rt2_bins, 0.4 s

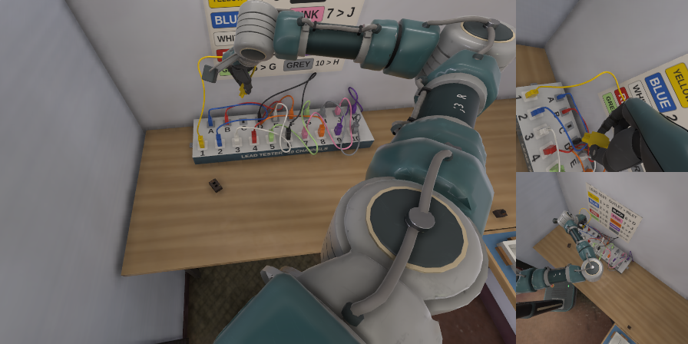R 499 -399 292, -3 -27 -96, 99 -14 1, 7, tips 17 31 124, 15 62 125, 6 45 62, -10 43 56, -22 42 51. Base. Head -45 57. Camera 102 -55 698, 38 -38 -84, -71 -71 0

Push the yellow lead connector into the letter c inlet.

0 125 134 135 99 135 103 255 128 128 128 128 128 128 128 128 128 128 128 128 128 128 128 128 128 128 128 128
